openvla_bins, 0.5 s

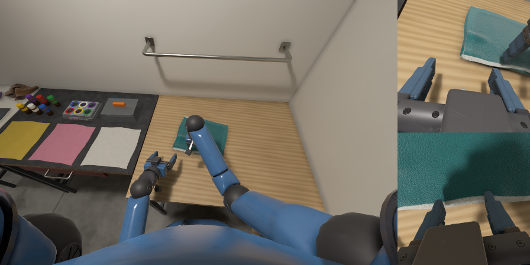R -6 83 823, 5 53 85, 98 13 -14, 65. L -164 114 770, 21 -41 89, 98 11 -18, 88. Base. Head 0 55. Camera 1412, 0 -57 -82

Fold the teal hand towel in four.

126 136 143 125 130 143 177 127 131 128 136 123 145 246 128 128 128 128 128
